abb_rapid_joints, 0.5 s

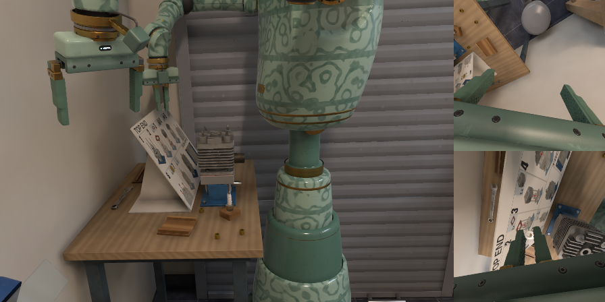R joints 97 28 -119 99 -111 75 -54, 432 -132 293, 1 0 -100, -97 -24 -1, 15. L joints 78 54 -73 69 122 -99 -16, 545 389 387, 13 -23 -96, 87 50 0, 110. Torso joints 535. Base. Camera 462 978 485, -20 -93 -31, -97 22 -4
T_ROB_R: MoveAbsJ [96.7,27.6,-118.9,99.5,-110.7,74.5,-53.9], vmax, fine, tool0;
T_ROB_R: g_MoveTo 14.8;
T_ROB_L: MoveAbsJ [77.8,53.6,-72.7,68.6,122.3,-99.5,-16.5], vmax, fine, tool0;
T_ROB_L: g_MoveTo 110.0;
Set_torso [535.0];
Set_base [0.0,0.0,0.0];

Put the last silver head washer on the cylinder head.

T_ROB_R: MoveAbsJ [96.1,21.3,-123.1,122.8,-124.4,72.5,-48.7], vmax, fine, tool0;
T_ROB_R: g_MoveTo 9.8;
